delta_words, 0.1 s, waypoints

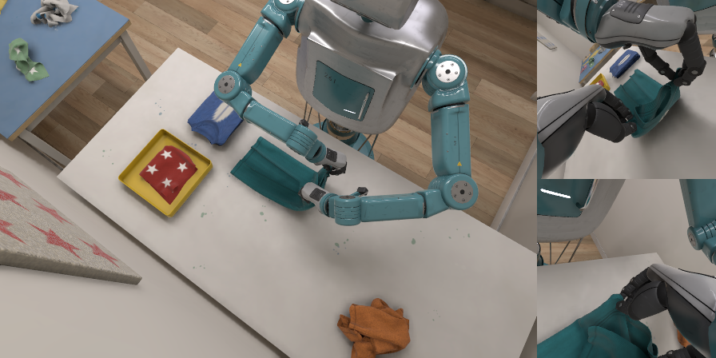R 153 1061 422, -2 100 -2, 99 2 -16, 0, tips 18 42 123, 22 57 125, 4 55 125. L 91 1061 318, 0 100 4, 77 2 -64, 0, tips 17 -41 123, 21 -56 125, 4 -55 124. Base. Camera 1196, -4 94 35, 100 5 0

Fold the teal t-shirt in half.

R left 11 up 18 away 25 ccw 2t500515494i499487495m500495497 L left 2 up 18 away 20 ccw 2t500486494i499512495m500503499 B500500500
